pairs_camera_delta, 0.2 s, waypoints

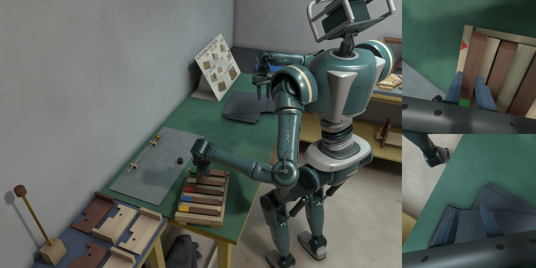R 332 -198 1645, 10 89 45, -93 25 -27, 40. L 28 153 1294, 14 48 87, -16 88 -46, 24. Base. Camera 989, -3 -80 -60

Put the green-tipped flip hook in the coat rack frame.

R: position x=+0 y=+0 z=+0 | L: position x=+0 y=+2 z=+1 rotation rx=-4.9 ry=-0.4 rz=+0.9 grip=-23 | base forward=+0 left=+0 turn_left=+0.0
